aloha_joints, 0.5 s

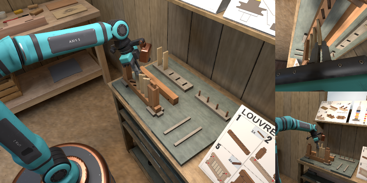R joints -6 -10 110 -18 69 62, 601 -4 185, 22 -26 -94, 77 64 0, 7. Base. Camera 246 -649 771, 33 64 -70, 84 -54 -9
[-0.111, -0.169, 1.927, -0.314, 1.198, 1.076, 0.06, 0.000, 0.000, 0.000]

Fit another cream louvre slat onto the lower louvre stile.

[-0.112, -0.168, 1.924, -0.314, 1.201, 1.076, 0.20, 0.000, 0.000, 0.000]
